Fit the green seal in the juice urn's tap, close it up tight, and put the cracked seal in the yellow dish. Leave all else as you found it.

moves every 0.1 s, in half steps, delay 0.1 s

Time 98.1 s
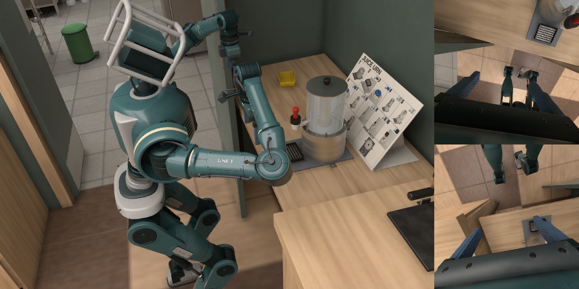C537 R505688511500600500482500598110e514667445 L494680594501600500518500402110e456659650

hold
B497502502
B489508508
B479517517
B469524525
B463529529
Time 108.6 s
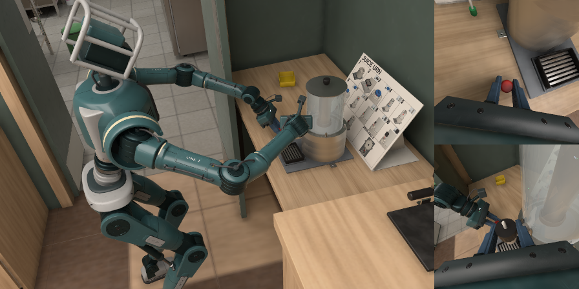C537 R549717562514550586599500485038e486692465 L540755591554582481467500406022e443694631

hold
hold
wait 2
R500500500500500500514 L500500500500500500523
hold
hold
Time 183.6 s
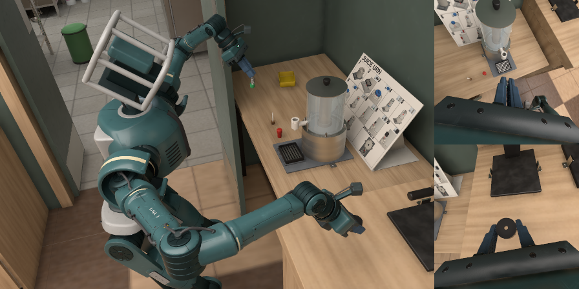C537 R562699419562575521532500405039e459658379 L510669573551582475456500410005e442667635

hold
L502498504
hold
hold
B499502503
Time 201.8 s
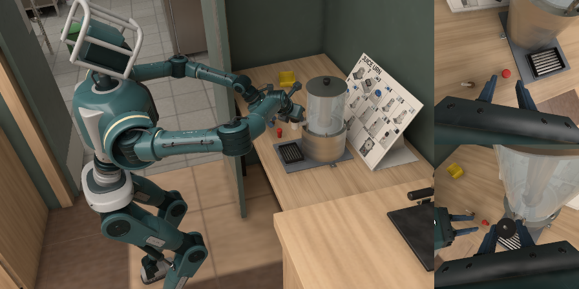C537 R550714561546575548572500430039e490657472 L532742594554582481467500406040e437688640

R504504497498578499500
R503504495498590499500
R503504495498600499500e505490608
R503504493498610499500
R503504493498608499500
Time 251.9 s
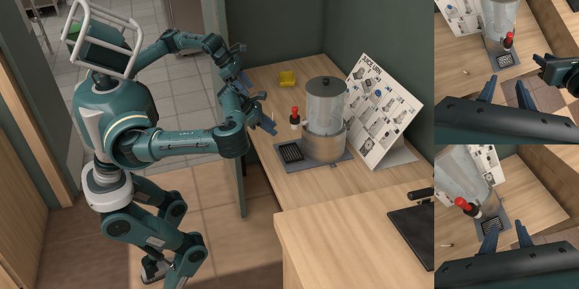C537 R527709541570572498497501400036e490657471 L501685574553582478462500407040e431659649

R501556611502480490500 L380466535
R502554609502480490500 L393468532
R501554611502480490500e506532591 L416476525
R500552608502480490500e499530592 L447486515
R499554610502480490500 L475494506
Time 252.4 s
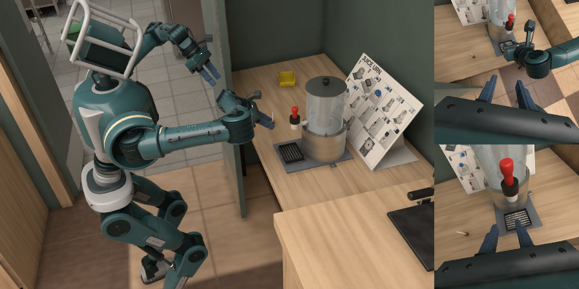C537 R528723570575565512514501401036e493666495 L475677583553582479462500407040e417657660

R499556610502480490500
R501554611502480490500 L500500500
R500552608502480490500
R499552610502480490500e466546588
R499548601502482490500e461542583
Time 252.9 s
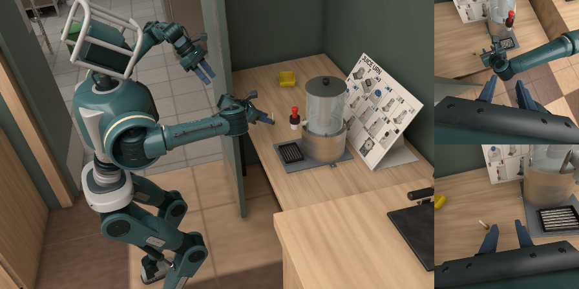C537 R528736595577559524529501404036e490676513 L473677583552583479462500408040e416656661

R499536579503486493500
R501526551503490495500
R502512525
R501504512
R500502504
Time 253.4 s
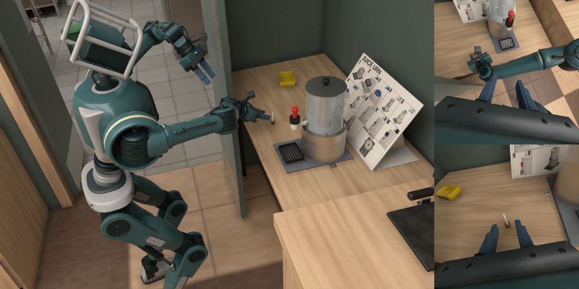C537 R528745613577555533539500408036e482684527 L473677583552583478462500408040e416656661

hold
R502500501
hold
hold
hold
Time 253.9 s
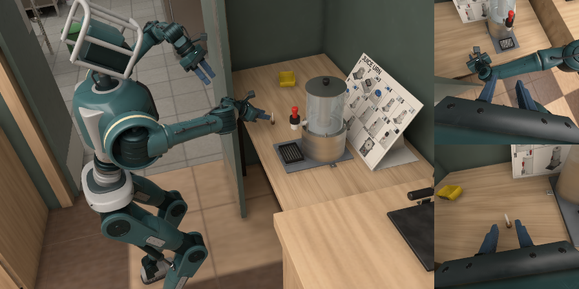C537 R528745614577554533539500408036e482685528 L473677583552583478462500408040e416656661

R507502503
R516506508500498500500
R523512513
R528516515
R528518515
R525516514
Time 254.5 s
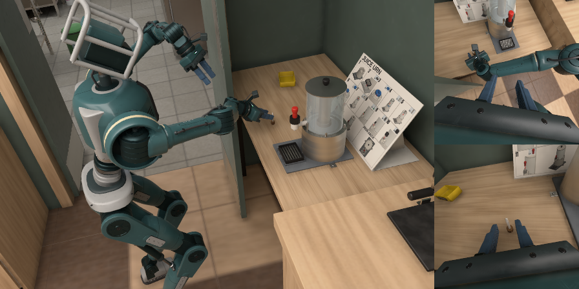C537 R533747616577555533540500408036e479687531 L473677583552583478462500408040e416656661

R517512510
R513510506
R508504502501500498500
R502502501
hold
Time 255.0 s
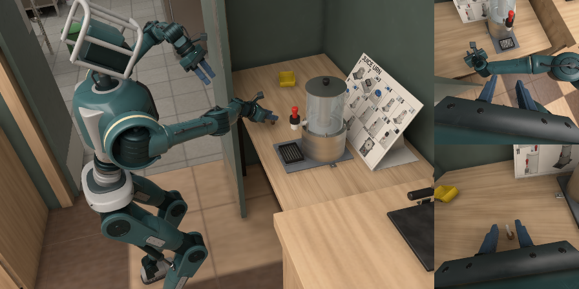C537 R537751618577554534540500408036e476691534 L473677583552583478462500408040e416656661

hold
R500500500500500500464
hold
hold
hold
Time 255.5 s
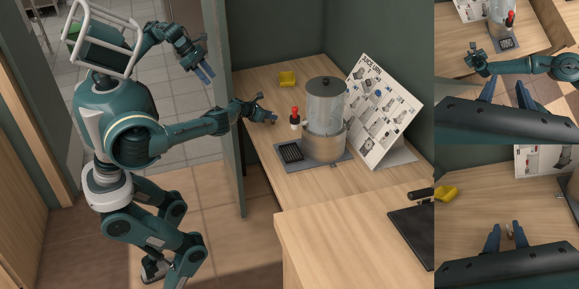C537 R537751619577554534540500408017e476691534 L473677583552583478462500408040e416656661

hold
hold
R500498500
R500482500
R501464498
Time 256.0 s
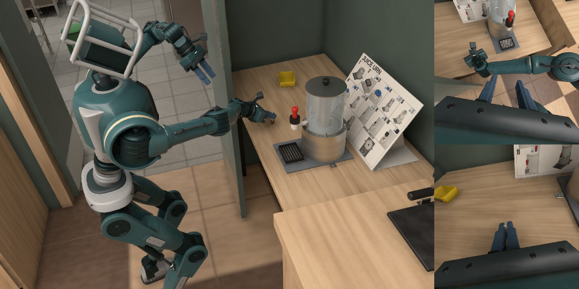C537 R537750619577554534540500408005e476690534 L473677583552583478462500408040e416656661

R503440495
R500422485
R497416459500502500500e544432448
R497420430500504500500e549428428
R498426411499506502500
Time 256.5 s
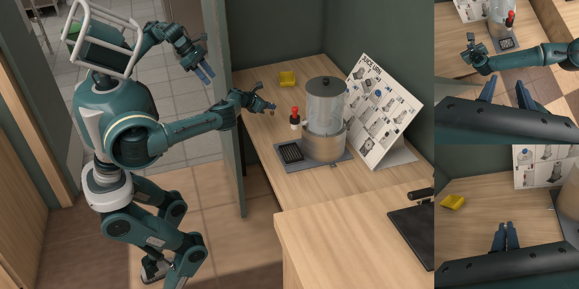C537 R537734615577554534540500408005e483679527 L473677583552583478462500408040e416656661

R495430401499508502500
R494430398500508500500
R494432398500508500500
R495432401497506501500e511444406
R495432401497506501500e503446409
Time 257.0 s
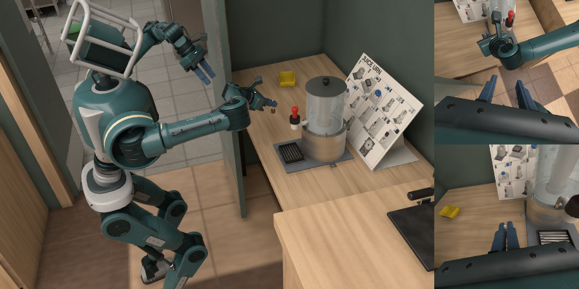C537 R535715590579554529535501406005e492664502 L473677583552583478462500408040e416656661

R494432400500508500500e496452403
R495432398500508500500e490458403
R496432399500506500500e482462406
R496430399499506502500
R494432400499506502500
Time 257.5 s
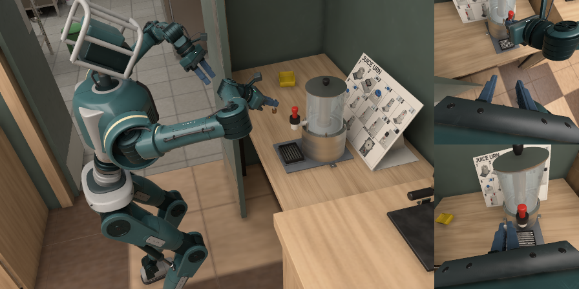C537 R533697564581554525530500404005e490652477 L473677583552583478462500408040e416656661

R495434403498508499500
R496448423
R499462446500504500500
R500480471e485490475
hold
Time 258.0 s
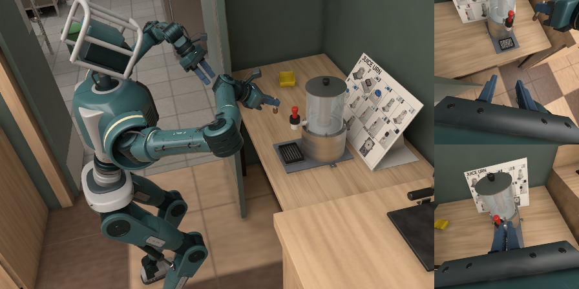C537 R531682543582554522525500403005e483648456 L473677583552583478462500408040e416656661

hold
hold
hold
hold
B501500503
B505498511
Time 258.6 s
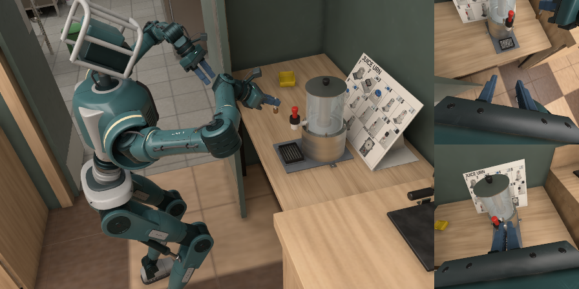C537 R531682542582554521525500403005e482647456 L473677583552583478462500408040e416656661

B510496523
B516494535
B522493546
B526492556
B530491565
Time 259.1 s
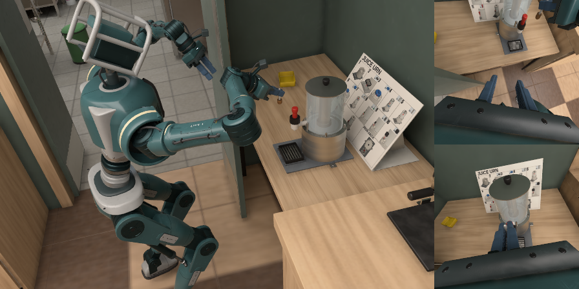C537 R537681559579554530536500407005e496647466 L475677593554583485473500404040e411656663

B533490572
B535490576
B536489579
B537489580
B537489579
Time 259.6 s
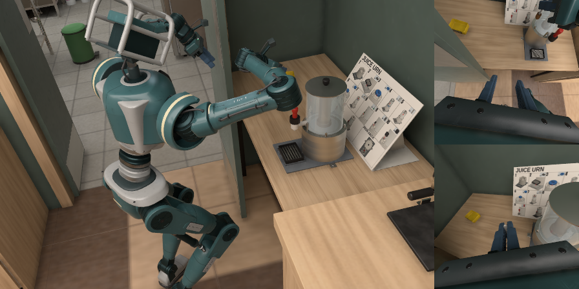C537 R545682602567554550560500420005e529647500 L475677618556583500500500400040e395656669

B535490575
B533491572
B529491564
B525492555
B520493545
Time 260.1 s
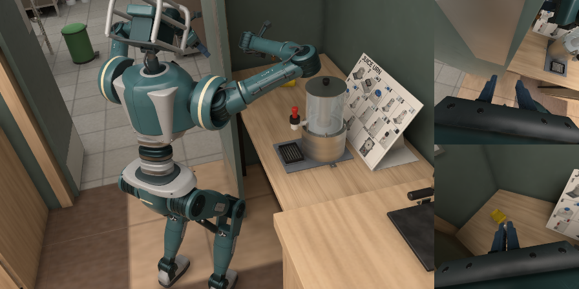C537 R541682644552554566578500438005e552647542 L469677642555583514525500403040e379656670

B515495534
B510497522
hold
hold
hold
